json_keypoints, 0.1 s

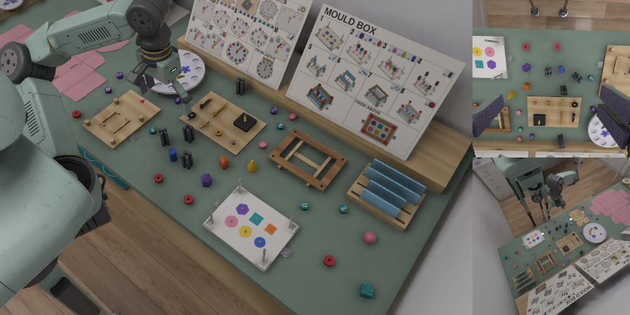R 541 27 289, 0 0 -100, 0 100 0, 120. Base. Camera 113 -516 987, 46 36 -81, 61 -79 0
{"arm": {"points": [540.8, 26.6, 409.1, 540.8, -43.5, 289.1, 540.7, 96.5, 289.0]}, "base": [0.0, 0.0, 0.000]}

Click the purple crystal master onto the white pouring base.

{"arm": {"points": [542.1, 15.0, 384.1, 541.7, -35.0, 264.1, 542.5, 64.9, 264.1]}, "base": [0.2, 0.0, 0.000]}
